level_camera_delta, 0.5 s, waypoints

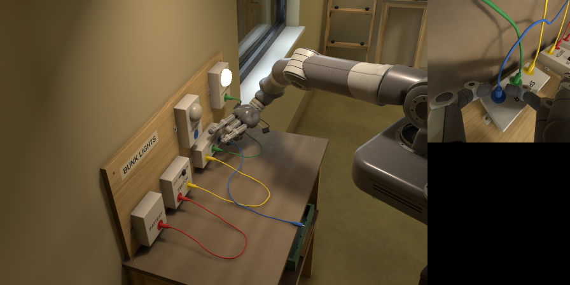R -23 927 1357, -68 64 -35, -27 -67 -70, 24, tips 0 -25 158, 30 124 158, 0 22 161, -30 121 160. Camera 976, -4 56 83, 100 7 0

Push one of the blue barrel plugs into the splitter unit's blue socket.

R500498500500500500483t500507500i500500500m500490499r500503497
